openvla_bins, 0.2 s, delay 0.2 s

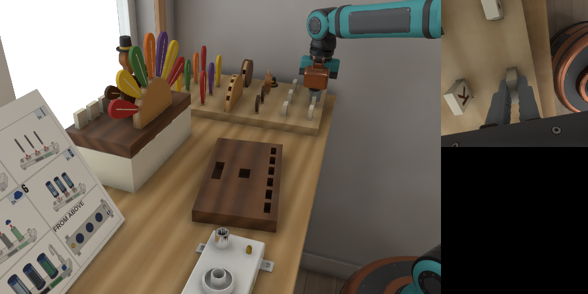R 292 -155 1248, -2 86 51, 95 17 -25, 11. Base. Camera 554, 3 -86 -51

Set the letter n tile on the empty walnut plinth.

127 112 115 128 128 128 0 128 128 128
